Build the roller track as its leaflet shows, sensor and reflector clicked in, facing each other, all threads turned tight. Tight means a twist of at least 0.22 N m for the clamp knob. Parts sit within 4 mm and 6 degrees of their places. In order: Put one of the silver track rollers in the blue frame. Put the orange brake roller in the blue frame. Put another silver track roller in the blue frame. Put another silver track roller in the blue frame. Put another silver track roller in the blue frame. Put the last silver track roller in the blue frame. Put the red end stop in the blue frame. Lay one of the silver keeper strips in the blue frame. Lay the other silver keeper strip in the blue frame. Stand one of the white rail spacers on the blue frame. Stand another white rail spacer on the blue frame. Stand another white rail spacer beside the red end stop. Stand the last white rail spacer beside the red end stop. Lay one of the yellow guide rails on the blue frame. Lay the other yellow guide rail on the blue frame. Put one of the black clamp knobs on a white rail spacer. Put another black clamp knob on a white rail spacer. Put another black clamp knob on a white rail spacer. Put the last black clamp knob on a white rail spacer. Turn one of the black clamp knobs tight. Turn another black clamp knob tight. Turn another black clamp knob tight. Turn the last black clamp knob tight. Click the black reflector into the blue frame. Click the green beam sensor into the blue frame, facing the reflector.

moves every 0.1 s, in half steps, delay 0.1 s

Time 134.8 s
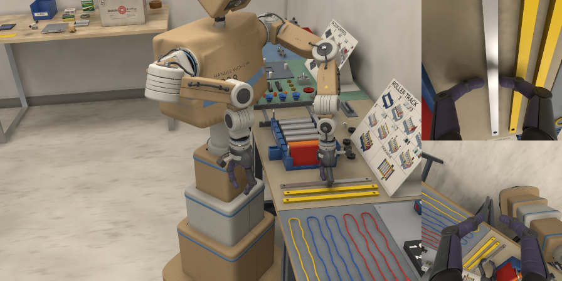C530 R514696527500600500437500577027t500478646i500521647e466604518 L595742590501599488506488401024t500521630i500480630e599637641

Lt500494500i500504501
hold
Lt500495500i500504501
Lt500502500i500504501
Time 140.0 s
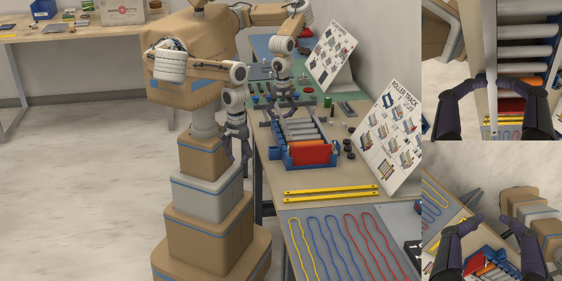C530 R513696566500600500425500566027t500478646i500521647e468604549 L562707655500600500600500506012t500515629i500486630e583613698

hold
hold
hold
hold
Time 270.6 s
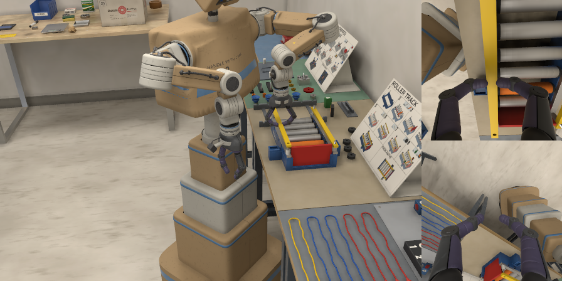C530 R508696548500600500437500577027t500478646i500521647e460604538 L561716655500600502600500506012t500515629i500486630e603621671

L505498503
L502500506
L501500507
L499500508
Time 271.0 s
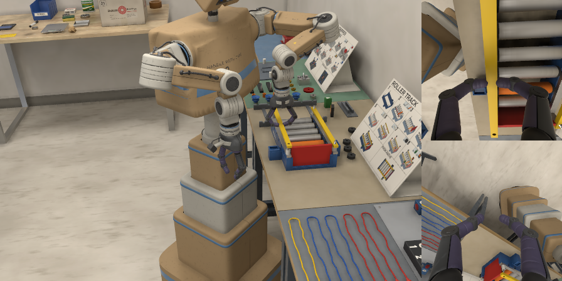C530 R508696548500600500437500577027t500478646i500521647e460604538 L562716655500600502600500506012t500515629i500486630e604621672

L497500505
L497500503
hold
hold
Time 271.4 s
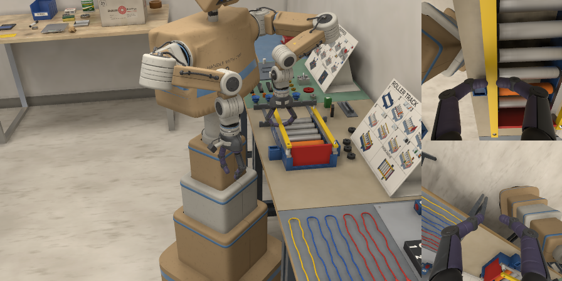C530 R508696548500600500437500577027t500478646i500521647e460604538 L562716655500600502600500506012t500515629i500486630e604621672

hold
hold
L500498503
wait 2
L500500503
L500506503
L500506503
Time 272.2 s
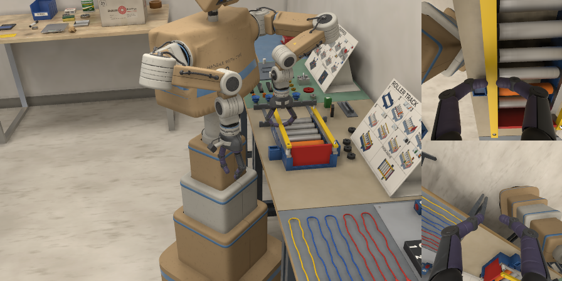C530 R508696548500600500437500577027t500478646i500521647e460604538 L562717655500600502600500506012t500515629i500486630e604621672

L498502504
L498500504
L498500504
L497500503
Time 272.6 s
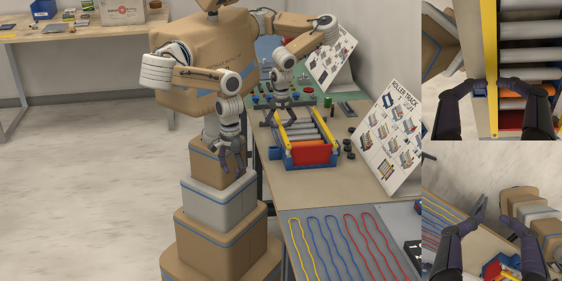C530 R508696548500600500437500577027t500478646i500521647e460604538 L561718655500600502600500506012t500515629i500486630e604623671

L498500501
L500500500
L503500500
hold
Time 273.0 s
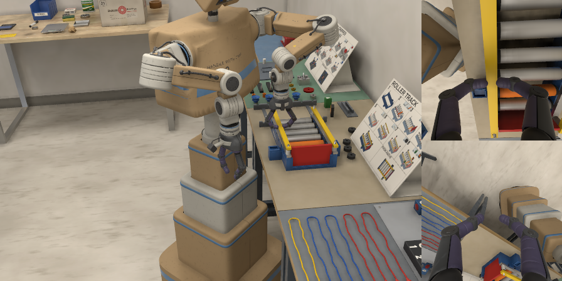C530 R508696548500600500437500577027t500478646i500521647e460604538 L561719655500600502600500506012t500515629i500486630e603623671

L502500506
hold
L499500506
L497500505
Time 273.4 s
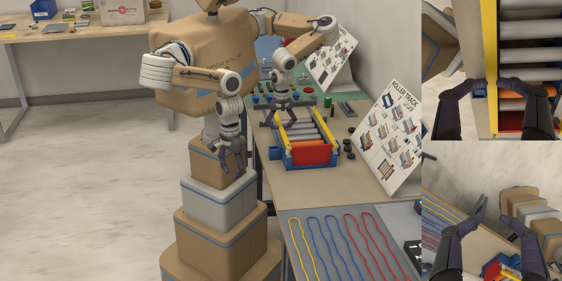C530 R508696548500600500437500577027t500478646i500521647e460604538 L562719655500600502600500506012t500515629i500486630e604623672

L495500504
L497500503
L498500501
L500500500
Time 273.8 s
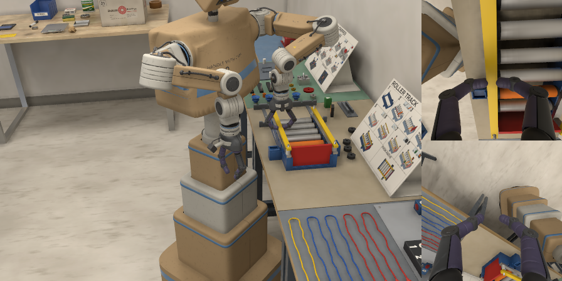C530 R508696548500600500437500577027t500478646i500521647e460604538 L561720655500600502600500506012t500515629i500486630e603624671

L501500502
L501500504
hold
hold
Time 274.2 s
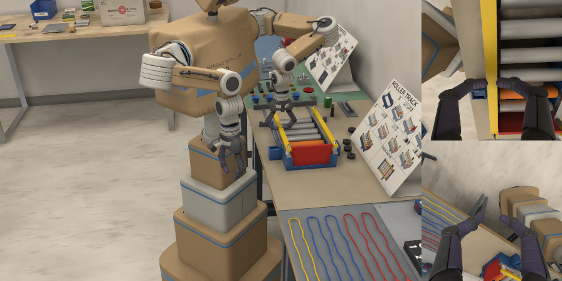C530 R508696548500600500437500577027t500478646i500521647e460604538 L561720655500600502600500506012t500515629i500486630e603624671

L500496503
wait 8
L500502503498500501500t500492496i500513493
L498504504496500501500t500501500i500501500
Lt500502500i500498500
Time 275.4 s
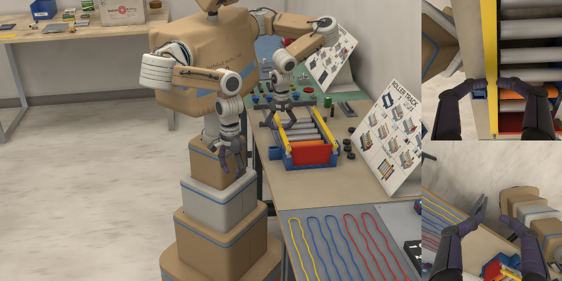C530 R508696548500600500437500577027t500478646i500521647e460604538 L561720655500600502600500506012t500515629i500486630e604625672

Lt500504500i500496500
L500500503t500506501i500493500
Lt500506501i500493500
Lt500503500i500496500
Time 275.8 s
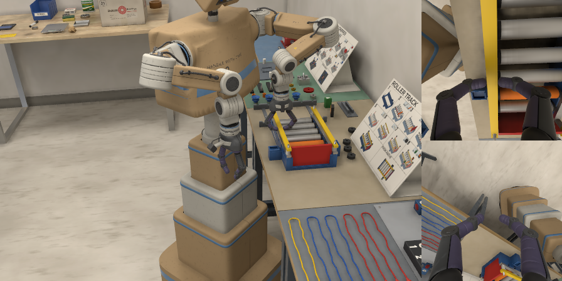C530 R508696548500600500437500577027t500478646i500521647e460604538 L561721655500600501600500506020t500520630i500483630e604625672

hold
Lt500499500
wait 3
L500486503
L500472503
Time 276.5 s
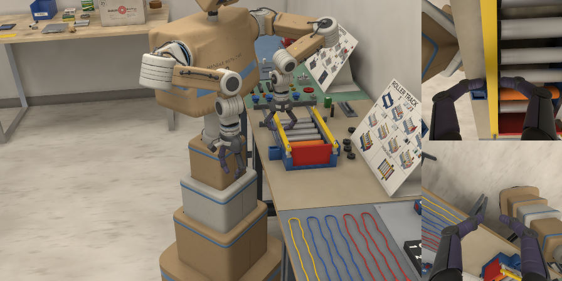C530 R508696548500600500437500577027t500478646i500521647e460604538 L561721655500600501600500506027t500522630i500479630e604625672

L500458503
L500452503
L500460503
L500474503
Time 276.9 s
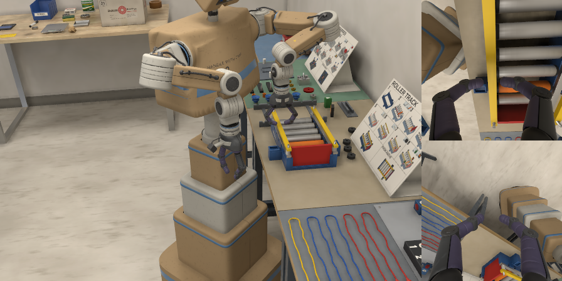C530 R508696548500600500437500577027t500478646i500521647e460604538 L562713655500600500600500506027t500522630i500479630e604619673

L500486503
hold
hold
Li500500501
Lt500506506i500494507
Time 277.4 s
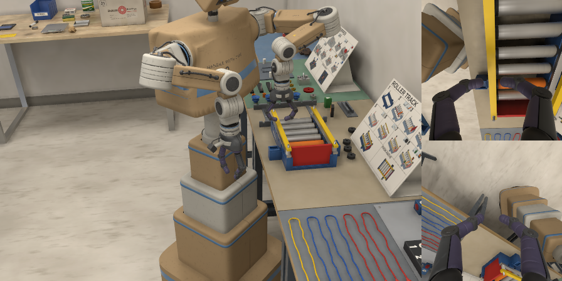C530 R508696548500600500437500577027t500478646i500521647e460604538 L562710655500600500600500506027t500522630i500479630e604616674

Lt500520514i500478515
Lt500540516i500460516
Lt500543509i500456509
Lt500530502
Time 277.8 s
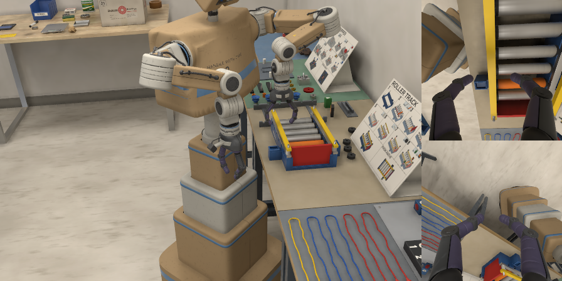C530 R508696548500600500437500577027t500478646i500521647e460604538 L562710655500600501600500506086t500552647i500449648e604616674

Lt500515498i500485498
hold
hold
L503480503e501478507
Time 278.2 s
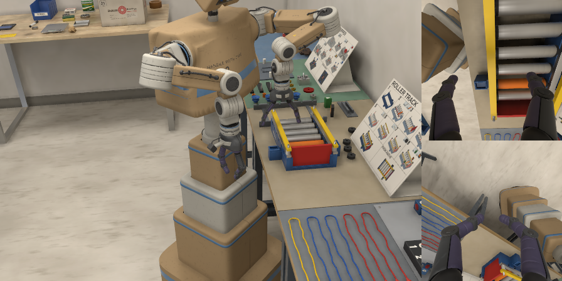C530 R508696548500600500437500577027t500478646i500521647e460604538 L562710655500600501600500506126t500574646i500427647e604616674

L511464507t500495500i500506500
L535460515500506500500t500487500i500512500
L563466524500510500500t500488500i500511500
L586480531500512500500t500490500i500511500
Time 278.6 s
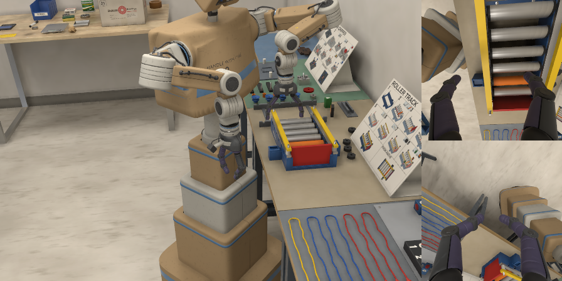C530 R508696548500600500437500577027t500478646i500521647e460604539 L567703657500600500600500503113t500565646i500435647e606610679

L603494535500514500500t500493500i500511500
L607498537500514500500t500495500i500511500
L605498538500516500500t500495500i500511500
L608498539499516498500t500494500i500511500e512502591
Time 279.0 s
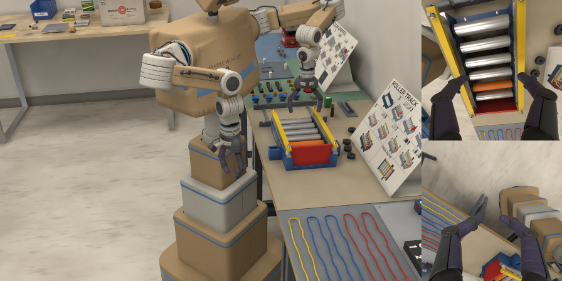C530 R508696548500600500437500578027t500478646i500521647e460604539 L590702664499600500600501493091t500556646i500448647e615610702

L606498536500514497500t500493500i500511500e504500569
L606498536500514497500t500492500i500511500e500502554
L606498536500516497500t500492500i500511500
L607498534500516497500t500492500i500511500
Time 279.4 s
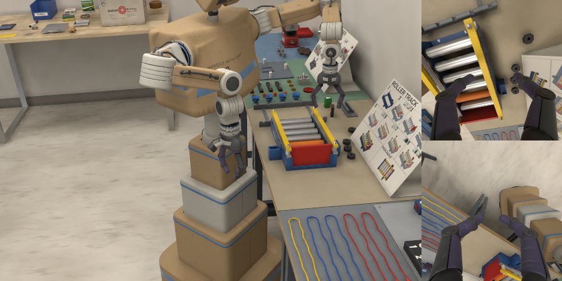C530 R508696548500600500437500577027t500478646i500521647e460604538 L614702672499600500598501482070t500547646i500461647e617610719

L604504534499516498500t500492500i500505500
L599522533500514497500t500492500i500505500
L588544529500512497500t500492500i500502500
L562562519499510496500t500494499i500513497
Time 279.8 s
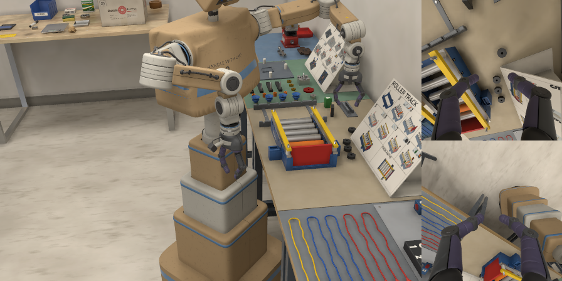C530 R508696548500600500437500577027t500478646i500521647e460604538 L636706680498600500596502471052t500537646i500469647e617613725

L533570509499506496500t500496500i500501500
L513558503t500493499i500508498
L500536500t500497500i500495501
L496516498
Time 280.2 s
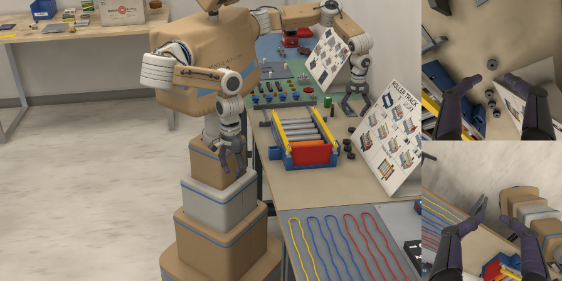C530 R508696548500600500437500577027t500478646i500521647e460604538 L644719682499600500595501468038t500530646i500476646e618620721

hold
hold
hold
hold
hold
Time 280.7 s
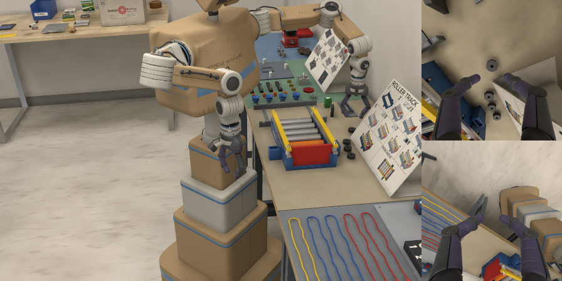C530 R508696548500600500437500577027t500478646i500521647e460604538 L644721682500600500595500467042t500530646i500471647e618622721

L497496500
L496496498
hold
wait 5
L497510503
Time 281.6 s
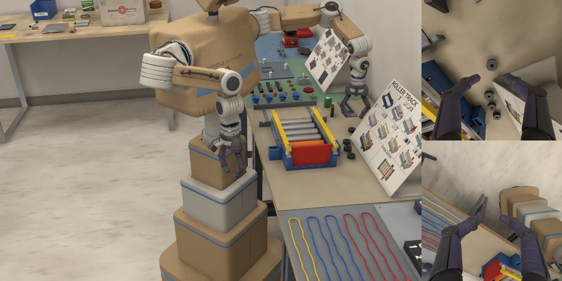C530 R508696548500600500437500577027t500478646i500521647e460604538 L643720681500600500595500467042t500530646i500471647e618622721

L497528503
L498548501
L500560503
L500552503
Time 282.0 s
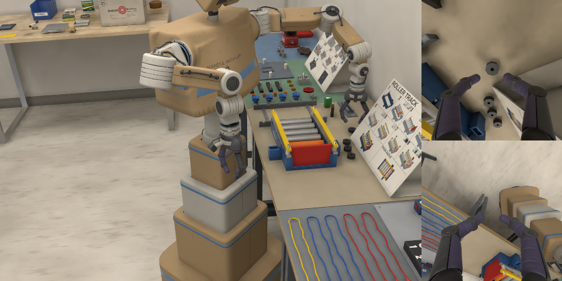C530 R508696548500600500437500577027t500478646i500521647e460604538 L643729681499600500595501468042t500530646i500471647e618626719

L497538503t500496500i500505500
L496524501
L498514501t500496500i500505500
L498506501t500496500i500505500
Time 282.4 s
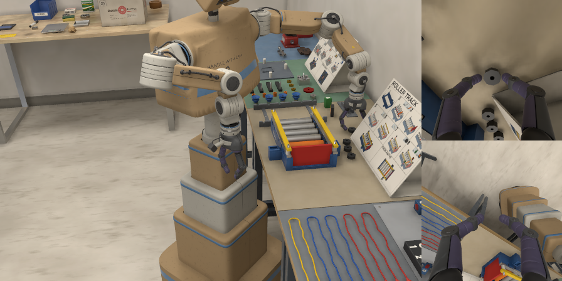C530 R508696548500600500437500577027t500478646i500521647e460604538 L643737682499600500595500468035t500526646i500475647e618632716

Lt500496500i500505500
Lt500496500i500502500
Lt500494498i500510497
Lt500487495i500521492
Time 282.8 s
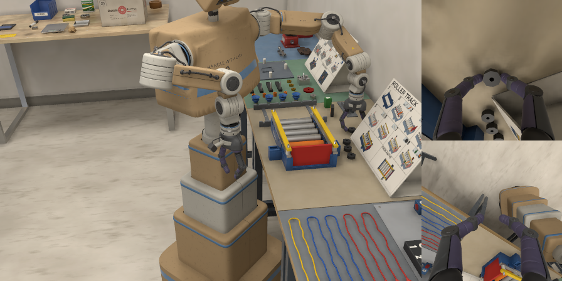C530 R508696548500600500437500577027t500478646i500521647e460604538 L643738682500600500595500467030t500524646i500477647e618632716

Lt500481493i500530487
L497494500t500482493i500528488
L497480503t500481493i500528488
L494460505
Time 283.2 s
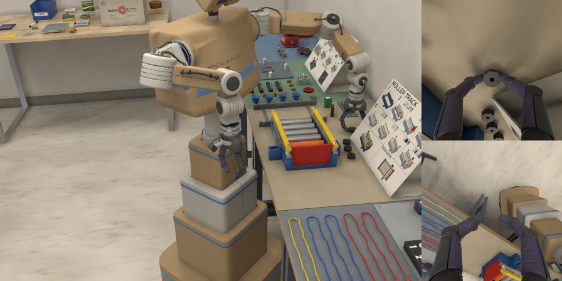C530 R508696548500600500437500577027t500478646i500521647e460604538 L643737682500600500595500467026t500522645i500479646e618632716

L487430513
L479406522
L470398532
L460404540
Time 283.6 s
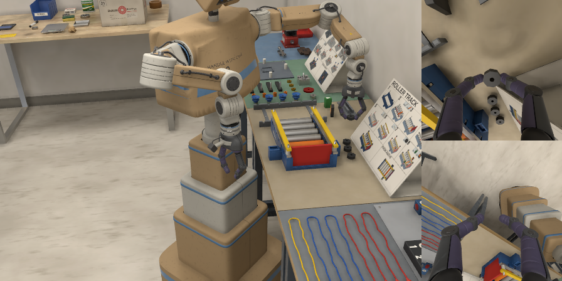C530 R508696548500600500437500577027t500478646i500521647e460604538 L640721685501600499595499468026t500522645i500479646e618624724

L445432552
L426460565
L406480555
L395492533
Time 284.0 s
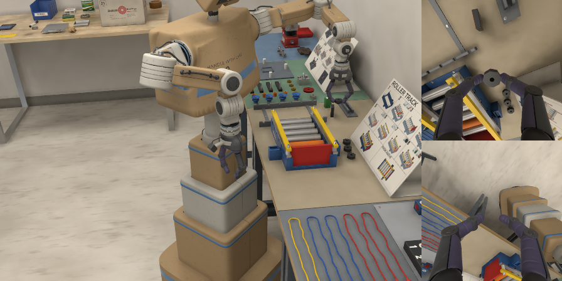C530 R508696548500600500437500577027t500478646i500521647e460604538 L627708696501600499595499468026t500522645i500479646e613618742

L397498506
L409498486e509492480
L432498483
L458498490
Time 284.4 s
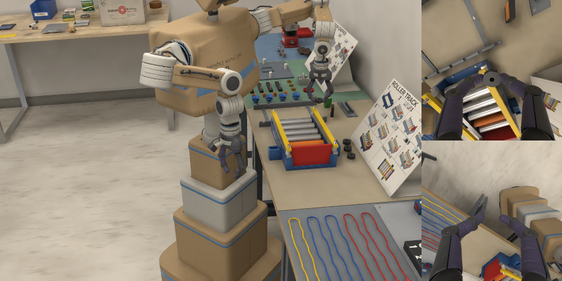C530 R508696548500600500437500577027t500478646i500521647e460604539 L607708697501600500595499467026t500522645i500479646e611619746

L479498496
hold
hold
hold
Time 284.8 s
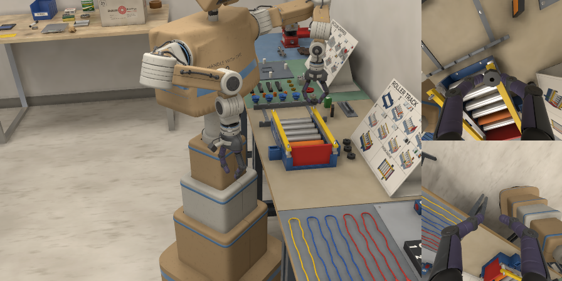C530 R508696548500600500437500577027t500478646i500521647e460604538 L604708696500600500595500467026t500522645i500479646e612618744

hold
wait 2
L498504501
L498510501
L498510501
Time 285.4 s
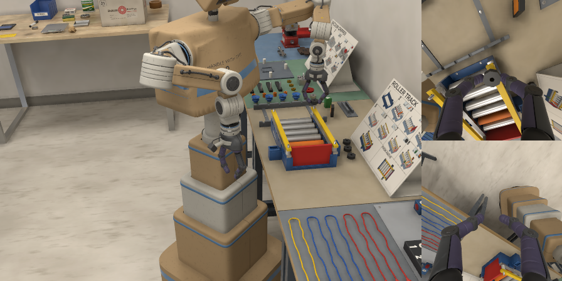C530 R508696548500600500437500577027t500478646i500521647e460604538 L604709696500600500595500468026t500522645i500479646e612618744

L497510500
L497508500
L498508501
L498504501
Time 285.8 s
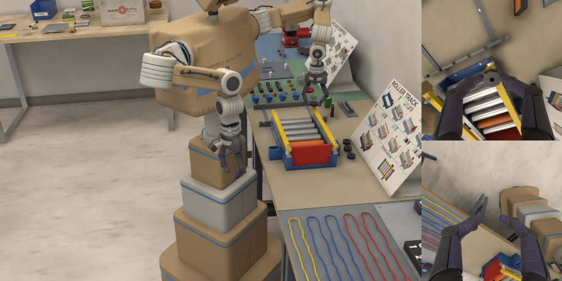C530 R508696548500600500437500577027t500478646i500521647e460604538 L604711696500600500595500467026t500522645i500479646e613620743

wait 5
Lt500490497i500515495
L497500500t500499500i500501500
Lt500502500i500498500
Lt500504500i500496500
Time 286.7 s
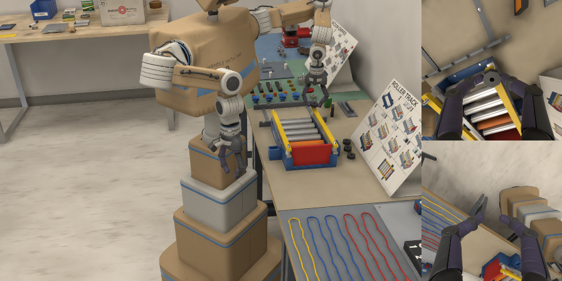C530 R508696548500600500437500577027t500478646i500521647e460604538 L604712696500600500595500468029t500523646i500478646e613620743

Lt500504500i500496500
hold
Lt500501500i500497500
Lt500501500
hold
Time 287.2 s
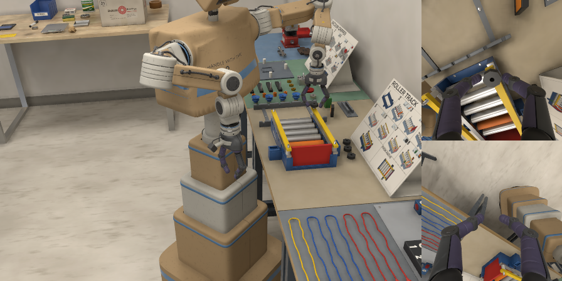C530 R508696548500600500437500577027t500478646i500521647e460604538 L604713696500600500595500467038t500528646i500473646e613620743

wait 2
L498478501
L499458498t500502500i500498500
L506448482497494500500
L513450462496486498500
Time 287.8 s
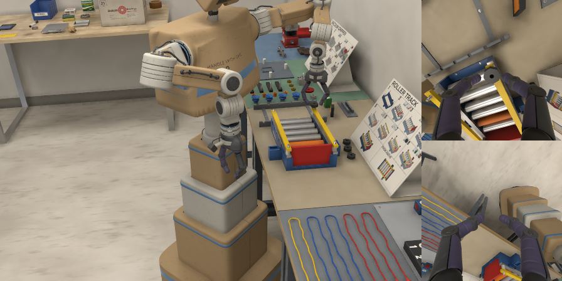C530 R508696548500600500437500577027t500478646i500521647e460604538 L604708696500600499595500468040t500529646i500472646e612618744

L523466430493476498500
L533486404490468498500e521478427
L538496395487462497500e517482419
L539498392486462496500
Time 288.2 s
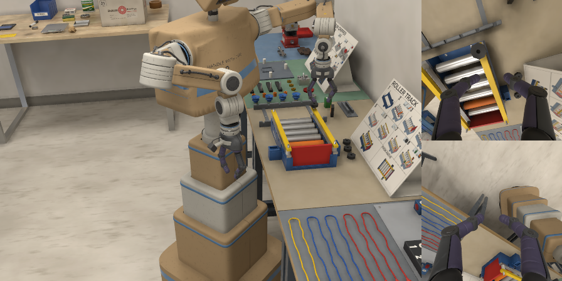C530 R508696548500600500437500577027t500478646i500521647e460604538 L609702681502600495599497484043t500530646i500471646e615613734

L537498390485462497500
L537498390485462497500
L539498392485462497500
L537502396484464500500
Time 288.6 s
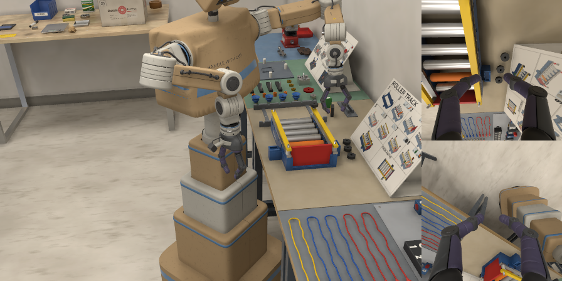C530 R508696548500600500437500577027t500478646i500521647e460604539 L618702657506599486599496513043t500530646i500471646e617613716

L535520403484466500500
L532542415484470500500
L522564441489478499500
L513574469493488498500e493548462
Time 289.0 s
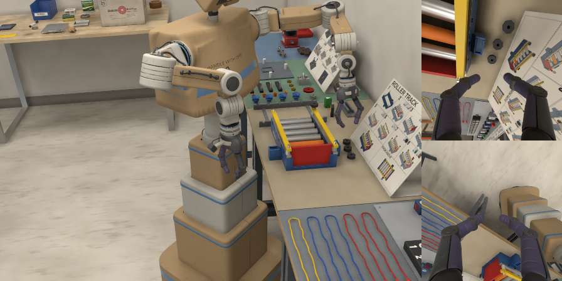C530 R508696548500600500437500577027t500478646i500521647e460604539 L626707635510597478592499538043t500530646i500471646e616619700

L506562488
L503538500
L501518504
L498504504
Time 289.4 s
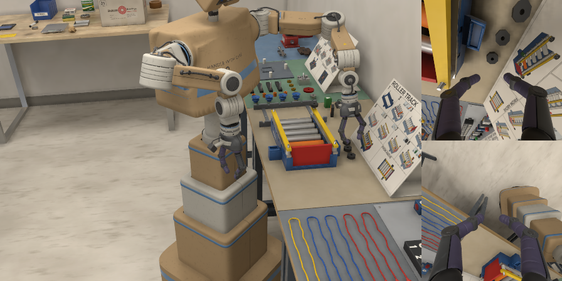C530 R508696548500600500437500577027t500478646i500521647e460604538 L628719630511597477590500543043t500530646i500471646e615627695

hold
hold
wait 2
L501498504
hold
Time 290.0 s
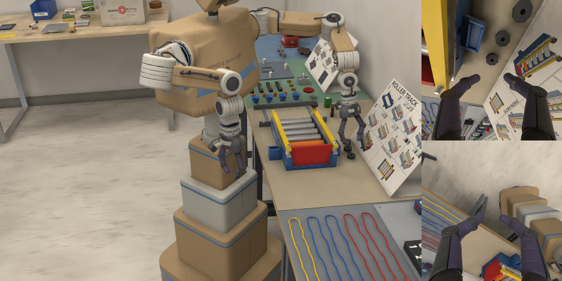C530 R508696548500600500437500577027t500478646i500521647e460604538 L628720630512596476590500543043t500530646i500471646e615627695

hold
hold
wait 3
L498510504
L498528504
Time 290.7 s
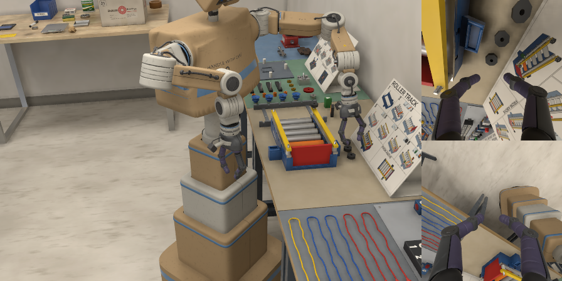C530 R508696548500600500437500577027t500478646i500521647e460604538 L628721630512596476590500543043t500530646i500471646e615627695

L500548503500498500500
L498560501
L497554503
L497540503t500495500i500505500
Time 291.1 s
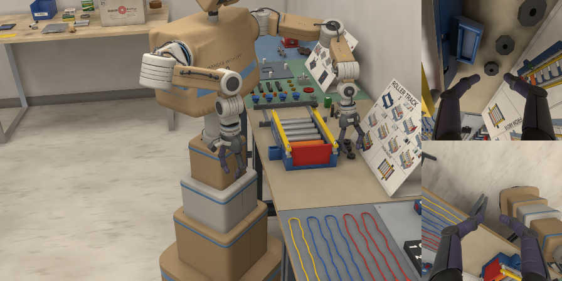C530 R508696548500600500437500577027t500478646i500521647e460604538 L628732630511597477590500544043t500530646i500471646e614634693

L500526503
L500516503
Lt500496500i500505500
Lt500496500i500505500
